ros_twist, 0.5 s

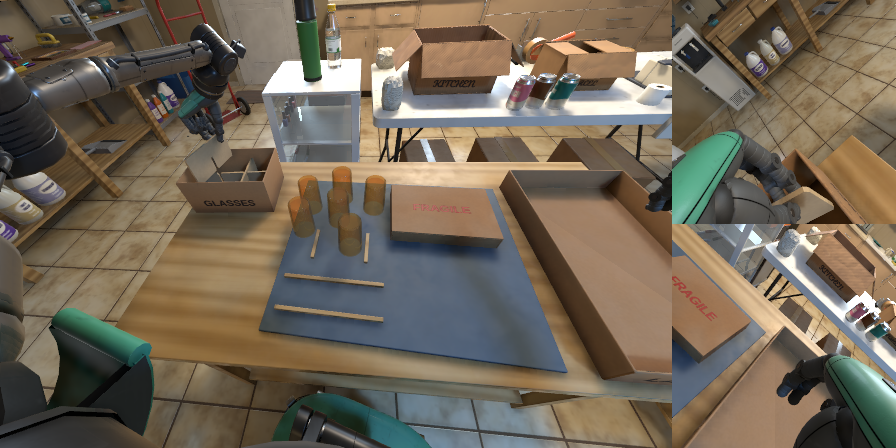R 501 -326 205, 0 0 -100, 93 37 0, 60, tips 15 9 124, 23 84 125, 7 85 125, -10 40 66, -21 39 60. L 591 535 162, 3 2 -100, 9 -100 -1, 1, tips 14 -39 125, 24 -54 126, 6 -56 125, -10 -42 60, -22 -41 55. Base. Head 20 40. Camera 152 29 472, 60 26 -76, 34 -94 -6

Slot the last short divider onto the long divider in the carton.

right_twist: {linear: {x: 0.001, y: 0.000, z: 0.001}, angular: {x: 0.00, y: 0.00, z: 0.00}}
right_gripper: {position: 0.060}
right_thumb: {thumb_x: 0.000, thumb_y: 0.000, thumb_z: 0.000}
right_index: {index_x: 0.000, index_y: 0.000, index_z: 0.000}
right_middle: {middle_x: 0.000, middle_y: 0.000, middle_z: 0.000}
right_ring: {ring_x: 0.000, ring_y: 0.000, ring_z: 0.000}
right_little: {little_x: 0.000, little_y: 0.000, little_z: 0.000}
left_twist: {linear: {x: -0.002, y: 0.020, z: -0.009}, angular: {x: 0.00, y: 0.00, z: 0.46}}
left_gripper: {position: 0.000}
left_thumb: {thumb_x: 0.000, thumb_y: 0.000, thumb_z: 0.000}
left_index: {index_x: 0.000, index_y: 0.000, index_z: 0.000}
left_middle: {middle_x: 0.000, middle_y: 0.000, middle_z: 0.000}
left_ring: {ring_x: 0.000, ring_y: 0.000, ring_z: 0.000}
left_little: {little_x: 0.000, little_y: 0.000, little_z: 0.000}
cmd_vel: {linear: {x: 0.000, y: 0.000}, angular: {z: 0.000}}
head: {pan: 0.00, tilt: 0.00}
